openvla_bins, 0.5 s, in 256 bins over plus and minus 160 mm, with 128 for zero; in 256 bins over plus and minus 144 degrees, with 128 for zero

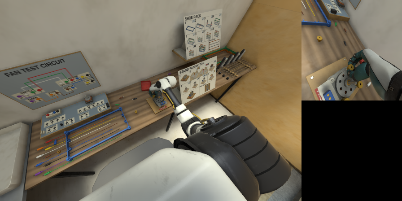R 27 -38 836, 2 58 82, -87 -40 30, 13, tips 16 33 123, 24 62 125, 6 61 124, -10 40 64, -21 39 58. Base. Head -29 55. Camera 1553, 0 -57 -82

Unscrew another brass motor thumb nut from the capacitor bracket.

128 126 129 128 101 89 0 129 137 123 127 123 126 127 122 125 127 128 125 128 128 126 128 128 128 128 128
